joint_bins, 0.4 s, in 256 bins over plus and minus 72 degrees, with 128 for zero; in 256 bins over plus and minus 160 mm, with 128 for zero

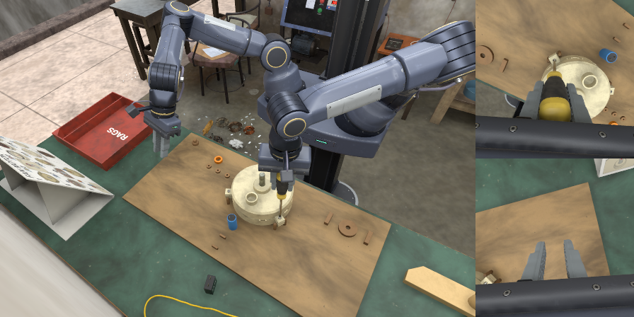R joints 48 51 75 91 98 -75 48, 570 -289 1046, 34 -6 -94, -17 -99 0, 24. L joints 0 42 34 80 140 -78 67, 514 81 1074, 0 0 -100, 42 -91 0, 29. Torso joints 576. Base. Camera 917 270 1673, -52 -41 -75, -56 83 -7

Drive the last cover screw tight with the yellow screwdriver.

128 128 128 128 128 128 128 55 118 125 111 127 138 133 208 0 128 128 128 128
